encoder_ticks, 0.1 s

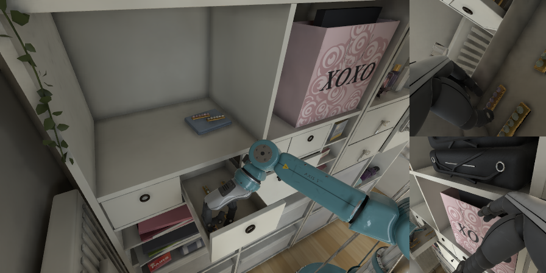R joints 57 47 -24 137 -91 76 -108, 314 -77 1540, -25 69 -68, 93 37 3, 96, tips 15 -12 123, 21 106 124, 4 106 125. L joints -4 22 21 89 -22 -83 57, 271 595 1088, -25 14 -96, -17 -98 -10, 16, tips 15 -25 124, 15 -68 125, 6 -44 74. Torso joints 658. Camera 36 742 1580, 73 -34 -60, -43 -90 0
2691,2581,1772,3602,1012,2913,819,96,15,-12,123,21,106,124,4,106,125,2001,2298,2288,3060,1799,1101,2698,16,15,-25,124,15,-68,125,6,-44,74,658

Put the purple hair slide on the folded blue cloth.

2691,2581,1773,3602,1012,2913,819,96,15,-12,123,21,106,124,4,106,125,1998,2293,2285,3035,1793,1130,2712,16,15,-25,124,15,-69,125,6,-44,74,658
